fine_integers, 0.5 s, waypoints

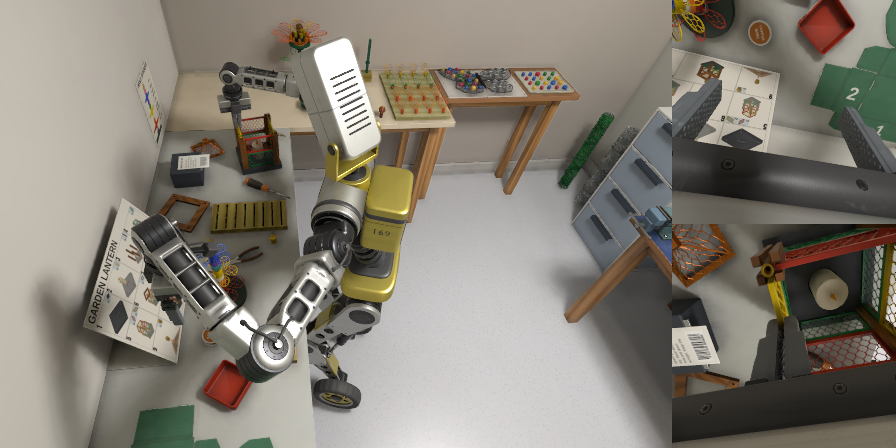R 540 -425 976, 0 0 -100, -86 -52 0, 4. L 335 396 1139, 0 0 -100, -33 94 0, 110. Base. Camera -47 785 1925, 9 -65 -76, -98 -20 5
53983,-42454,97636,-27364,15410,-5,360,33513,39555,113914,-5299,30930,-53,11000,0,0,0

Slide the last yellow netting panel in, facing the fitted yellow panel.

53979,-42450,96053,-27362,15410,-20,0,33508,39557,113998,-5155,30986,75,11000,-11,-4,-4
